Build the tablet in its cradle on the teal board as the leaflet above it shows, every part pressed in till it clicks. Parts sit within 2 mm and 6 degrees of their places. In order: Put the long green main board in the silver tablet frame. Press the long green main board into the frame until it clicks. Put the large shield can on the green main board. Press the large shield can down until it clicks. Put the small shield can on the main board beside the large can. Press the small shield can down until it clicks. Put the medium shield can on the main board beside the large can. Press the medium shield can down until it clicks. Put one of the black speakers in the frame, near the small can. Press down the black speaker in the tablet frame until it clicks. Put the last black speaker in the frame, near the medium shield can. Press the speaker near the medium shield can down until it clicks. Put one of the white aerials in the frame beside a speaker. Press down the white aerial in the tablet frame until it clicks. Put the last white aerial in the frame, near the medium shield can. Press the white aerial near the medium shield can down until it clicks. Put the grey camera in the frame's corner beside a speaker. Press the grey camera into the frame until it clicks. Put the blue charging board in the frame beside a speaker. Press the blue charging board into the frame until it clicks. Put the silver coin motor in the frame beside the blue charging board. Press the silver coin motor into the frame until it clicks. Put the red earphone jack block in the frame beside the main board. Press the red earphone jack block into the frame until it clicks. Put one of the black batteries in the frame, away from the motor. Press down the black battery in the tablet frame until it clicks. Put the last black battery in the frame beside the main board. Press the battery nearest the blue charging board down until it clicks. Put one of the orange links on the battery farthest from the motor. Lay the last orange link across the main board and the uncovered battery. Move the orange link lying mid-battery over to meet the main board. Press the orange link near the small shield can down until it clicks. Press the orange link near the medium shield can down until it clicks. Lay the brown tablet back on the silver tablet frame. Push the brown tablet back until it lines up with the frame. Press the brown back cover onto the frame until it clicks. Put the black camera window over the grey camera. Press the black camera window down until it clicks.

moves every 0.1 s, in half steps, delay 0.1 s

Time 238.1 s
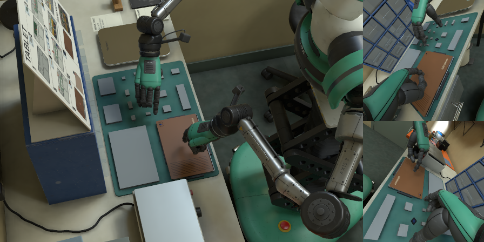C555 R487834504501600500497500400073t515489623i517603625m505551598r488553605l476564606e539771589 L522833457513599496595486473000t532422594i529390621m505459564r490462559l478463555e584779379

Rm502493479r502487465l503475454
Rt500499500m500498491l501496472
Rm500499495
Rm500500497r500500496l500500497
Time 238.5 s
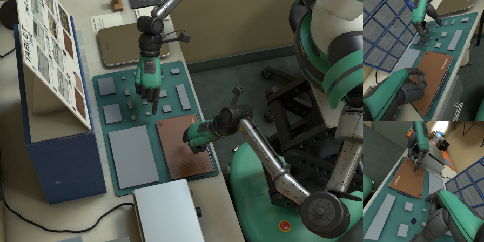C555 R487834504501600500497500400070t515487623i515601625m506543575r490540570l479539561e539771589 L522833457513599496595486473000t532422594i529390621m505459564r490462559l478463555e584779380

Rr500501497
Rt500502501i500499500r500500497 L498500501
R498504506t500507501i500493500r500500499 L474502512
R496510513t500512501i500490500 L446506523500502500500
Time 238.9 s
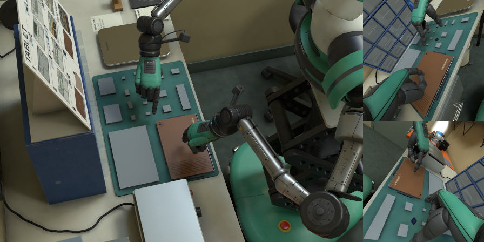C555 R487834504501600500497500400066t515490623i515597626m506544574r490540566l478539560e539771589 L520833458513599496595486473000t532422594i529390621m505459564r490462559l478463555e583780381

R492514521t500514501 L423510533
R492516523i500491490 L415510537
R495514519t500505497i500489484 L427508532
R496510515501500502500t500507492i501490484 L444508524
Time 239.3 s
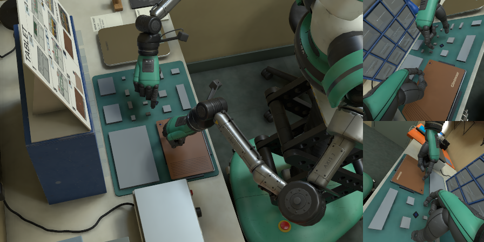C555 R486837508501600499497499400044t515504624i515582617m506544574r490540566l478539560e540772590 L504835465514599496595485472000t532422594i529390621m505459564r490462559l478463555e571784391

R498504508t500511484i501491491 L470514512
Rt500510485i501490497 L491520504
Rt500510489i501490499 L500520500
Rt501510496i501495500 L500514500
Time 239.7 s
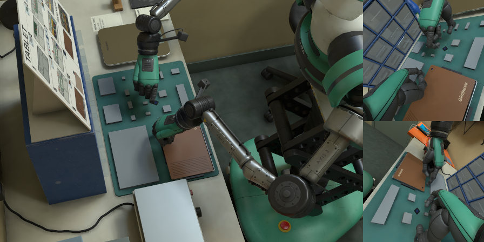C555 R485838509500600500497500400025t516517608i517569608m506544574r490540566l478539560e541772591 L500839467514599496595486472000t532422594i529390621m505459564r490462559l478463555e569785394

Rt502510499i501496500 L506506502
Rt501500500i500499500r500500499 L510502503
Rt500498500i500497499m500500497r500500497l501501498 L510498501i499500500
Rt500498500i500499500m499500500r499500500l501500500
